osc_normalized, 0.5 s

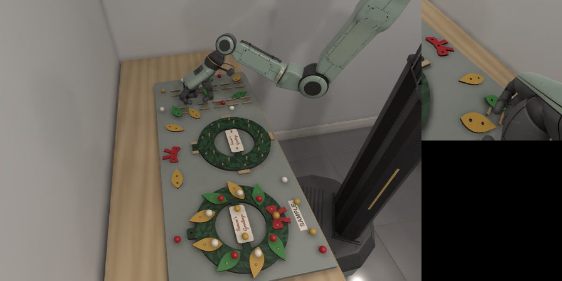R 653 65 921, 2 1 -100, 85 53 2, 25, tips 22 25 129, 22 86 130, 8 53 90, -14 48 80. Base. Camera 310 901 1636, 23 -65 -72, -95 -30 -3

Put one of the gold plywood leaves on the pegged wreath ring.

[0.016, 0.133, -0.178, -0.009, 0.003, 0.312, 0.60, 0.000, 0.000, 0.000, 0.000, 0.000, 0.000, 0.000, 0.000, 0.000, 0.000, 0.000, 0.000, 0.000, 0.000, 0.000]
